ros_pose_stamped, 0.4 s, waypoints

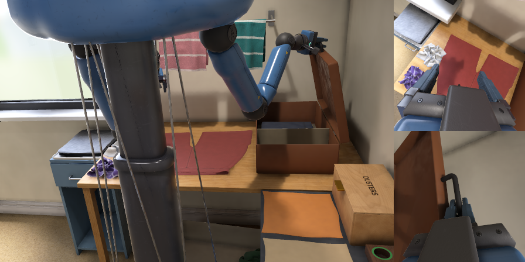R 607 -612 1263, 62 -77 -15, -1 -19 98, 17. L 489 145 1106, 57 21 -80, 34 -94 0, 94. Base. Camera -977 -334 1516, 91 18 -38, 16 -98 -8
right_pose: {position: {x: 0.6072, y: -0.6116, z: 1.2631}, orientation: {x: 0.729, y: 0.208, z: 0.257, w: 0.600}}
right_gripper: {position: 0.0165}
left_pose: {position: {x: 0.4894, y: 0.1453, z: 1.1059}, orientation: {x: -0.933, y: -0.166, z: -0.315, w: 0.055}}
left_gripper: {position: 0.0940}
base: {forward: 0.0000, left: 0.0000, turn_left: 0.000}

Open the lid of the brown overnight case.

right_pose: {position: {x: 0.6072, y: -0.6255, z: 1.2576}, orientation: {x: 0.730, y: 0.209, z: 0.255, w: 0.598}}
right_gripper: {position: 0.0146}
left_pose: {position: {x: 0.4903, y: 0.1433, z: 1.1058}, orientation: {x: -0.933, y: -0.166, z: -0.316, w: 0.056}}
base: {forward: 0.0001, left: -0.0003, turn_left: 0.000}
